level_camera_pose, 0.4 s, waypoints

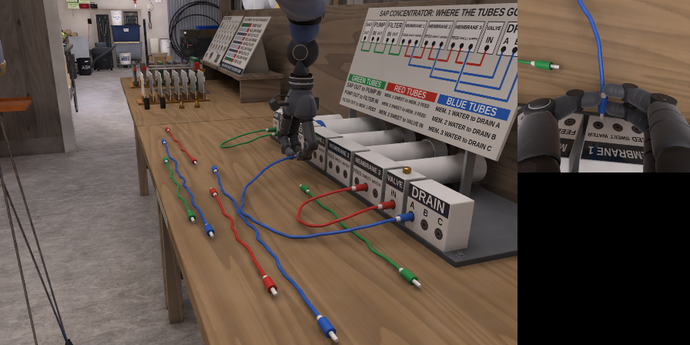R 99 342 1120, -2 100 -1, -39 0 92, 5, tips 0 -16 158, 15 9 161, -15 14 160. Base. Camera 391, 0 32 95, 100 0 0
R525586530498600499461500592005t500500500i500500500m500500500 B500500500

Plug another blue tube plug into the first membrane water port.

R527589531499600499468500595000t500514493i500487493m500489495
